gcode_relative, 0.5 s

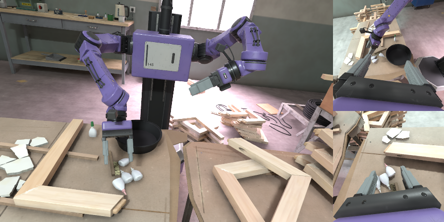R 749 -123 93, 65 17 -74, 26 -97 0, 66. L 602 109 303, -5 -82 -57, -95 22 -24, 94. Camera 1249 -31 545, -88 7 -46, 2 99 11

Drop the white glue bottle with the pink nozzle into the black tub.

T1 G91 G1 X0.0 Y0.3 Z-11.6
T2 G91 G1 X0.3 Y-0.1 Z-11.5
